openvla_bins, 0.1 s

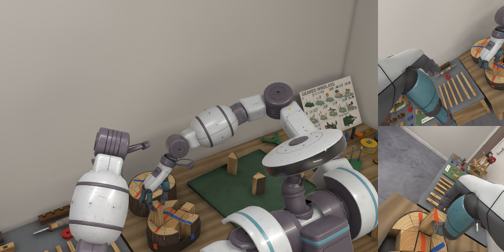R -131 314 1725, 0 87 50, -81 29 -50, 26, tips 22 33 153, 30 79 155, 6 80 154. L -244 182 1352, 1 86 51, 52 43 -74, 119, tips 21 14 152, 30 -130 154, 6 -130 154. Base. Camera 1368, -1 -86 -52

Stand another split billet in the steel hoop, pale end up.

128 129 129 128 128 128 25 128 128 128 128 128 128 128 128 128 128 128 128 128 128 128 255 128 128 128 128 128 128 128 128 128 128 128 128
